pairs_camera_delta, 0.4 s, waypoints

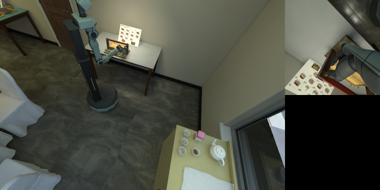R -277 -786 1970, 25 -77 59, -10 58 81, 9, tips 20 36 149, 21 76 150, 8 53 86, -13 49 79. Base. Camera 1303, 10 -59 -80

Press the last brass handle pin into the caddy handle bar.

position x=+3 y=-7 z=+6 rotation rx=-0.1 ry=+0.0 rz=+0.1 grip=-1 thumb thumb_x=+0 thumb_y=+0 thumb_z=+0 index index_x=+0 index_y=+0 index_z=+0 middle middle_x=+0 middle_y=+0 middle_z=+3 ring ring_x=+0 ring_y=+0 ring_z=+0 | base forward=+0 left=+0 turn_left=+0.0
